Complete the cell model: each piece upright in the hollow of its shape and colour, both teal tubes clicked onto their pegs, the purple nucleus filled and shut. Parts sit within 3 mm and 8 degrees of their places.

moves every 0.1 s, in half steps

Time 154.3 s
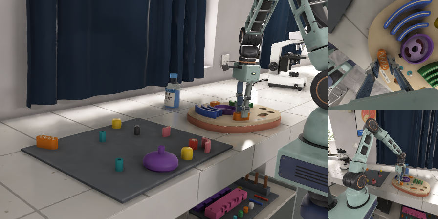C514 R578581570500600500464500593027e584457502

R500510500
R500508500
R500508498
R500506498
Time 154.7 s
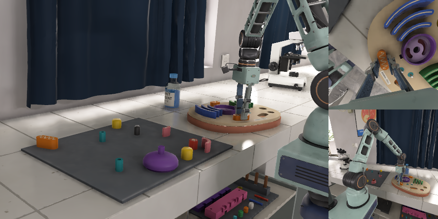C514 R578583570500600500464500593027e584458502

hold
hold
R500500500500500500510
hold
hold
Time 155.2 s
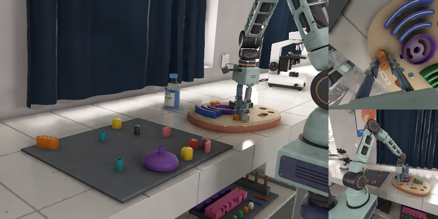C514 R578583570500600500464500593037e584458502

hold
R500498500
R500488500
R498476500
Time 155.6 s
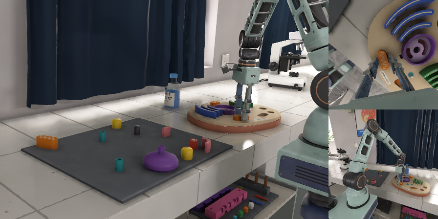C514 R578582570500600500464500593037e584457502

R483464492500502500500
R462460482500504502500
R433466469498508504500
R408478458497510506503
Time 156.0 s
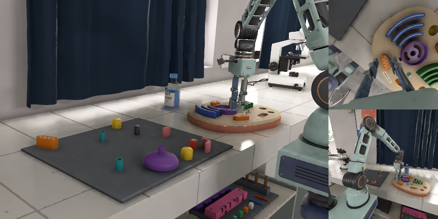C514 R570574566498600499467500595037e585455496

R393488450497512508500
R389492448497512510500
R387494448497512510500
R385496448497514510500e472504475
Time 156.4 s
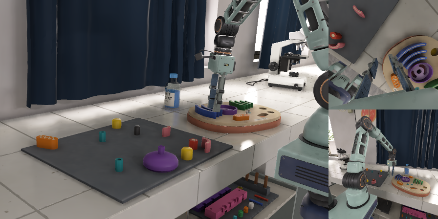C514 R546572555492600498476500597040e582454490

R387500446497514510500
R389500446499512510500
R389500448499512510500
R387500448499512510500
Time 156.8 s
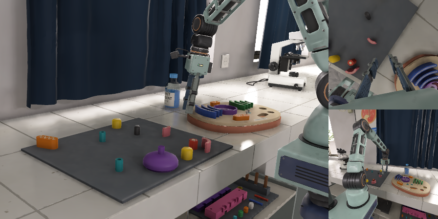C514 R521572543486599498486500599040e575456486

R387500448499512510500
R387500446499512510500
R387500446499512510500
R389500448499512510500e455524473
